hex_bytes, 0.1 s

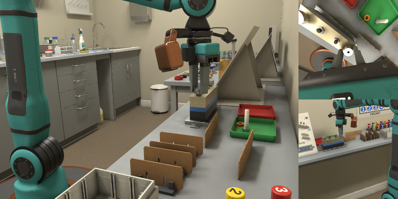R 131 143 689, 1 100 0, 45 0 -89, 33. Camera 244, -1 24 97, 100 4 0

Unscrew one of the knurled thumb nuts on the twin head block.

80080080781C801650CFA
